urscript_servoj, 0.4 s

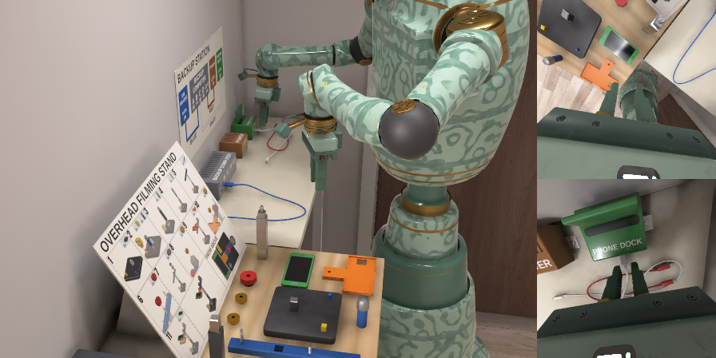R joints -9 44 15 93 76 -101 46, 328 -533 53, 10 -3 -100, -39 -92 -1, 18. L joints 78 49 -90 130 106 -105 115, 338 177 207, 0 0 -100, 0 -100 0, 28. Torso joints 383. Base. Camera 656 1329 846, -16 -87 -47, -98 19 -1
servoj([-0.1564, 0.7711, 0.2628, 1.6302, 1.3256, -1.7542, 0.7952]) # right
rq_move(214) # right
servoj([1.3604, 0.8545, -1.5726, 2.2732, 1.8558, -1.8406, 2.0088]) # left
rq_move(189) # left
set_torso([0.383])
set_base([0.000, 0.000, 0.0000])

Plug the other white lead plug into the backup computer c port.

servoj([-0.1938, 0.8350, 0.2906, 1.6414, 1.4608, -1.8552, 0.8375]) # right
set_base([0.000, 0.000, 0.0002])
